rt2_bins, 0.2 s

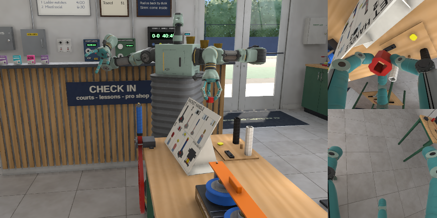R 391 -409 441, 81 7 -59, 3 -100 -7, 142, tips 0 -82 147, 71 41 147, -71 41 147. L 444 352 289, 32 12 -94, -84 -42 -34, 33, tips 0 23 146, 22 -13 146, -21 -12 146. Base. Camera 1853 718 598, -88 -40 -25, -41 91 -1

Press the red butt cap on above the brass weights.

0 128 128 128 128 128 128 0 128 128 128 128 128 128 128 128 128 138 94 142 128 125 116 223 128 128 128 128 128 128 128 128 128 128 128 128
